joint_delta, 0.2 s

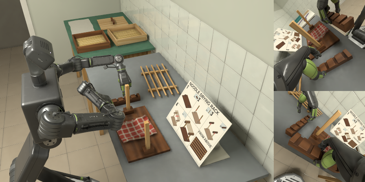R joints 67 -9 -92 105 32 -110 103, 331 147 116, 0 0 -100, 100 2 0, 34, tips 15 21 124, 24 69 125, 6 69 125, -10 43 56, -22 41 51. L joints 55 52 -52 72 104 -83 -79, 498 312 97, 1 -1 -100, 0 100 -1, 55, tips 15 -12 124, 24 -82 125, 6 -82 125, -10 -41 66, -21 -39 60. Torso joints 442. Base. Camera 139 -1128 1166, 24 77 -59, 95 -32 -3

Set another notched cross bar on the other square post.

R500500501501500499500485t501511498i499494499m500493498r500500501l501499501 L494498500494498505492499t500501500i500500500m500500500l500500500 B500500500
